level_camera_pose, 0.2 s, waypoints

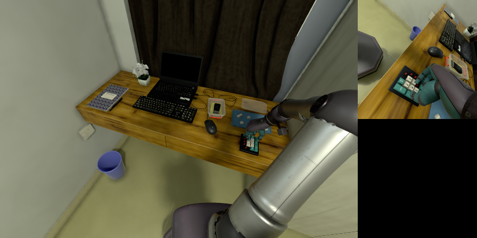R 391 638 444, 23 97 -9, -91 24 33, 12, tips 16 28 124, 16 65 125, 7 43 69, -10 41 61, -22 39 56. Base. Camera 694, 0 74 68, 100 0 0
R598660361523597491409524533012t500500500i500500500m500500500r500500500l500500500 B500500500

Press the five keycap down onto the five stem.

R598663361523597491409524533011i500499500m499499503r500500501l501500502
